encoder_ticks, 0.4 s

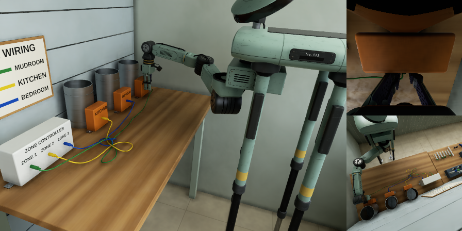R joints 66 99 -86 62 96 -98 -4, 754 -370 901, 0 0 -100, 0 -100 0, 19. Torso joints 618. Base. Camera 115 1022 1432, 29 -86 -43, -94 -34 5
2804,3174,1070,2753,3140,938,2005,19,618,0,0,2048

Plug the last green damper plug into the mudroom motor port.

2811,3196,1063,2758,3165,935,2004,21,618,0,0,2048
